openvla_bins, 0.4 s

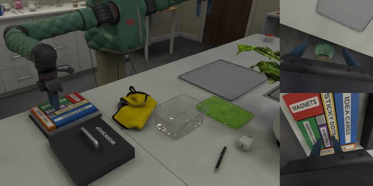R -346 46 935, 0 87 50, 66 37 -65, 34. L 382 -483 1386, 0 87 50, -68 36 -64, 110. Base. Camera 573, 0 -87 -50

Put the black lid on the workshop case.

146 119 100 128 174 154 79 128 128 128 128 128 128 255 128 128 128
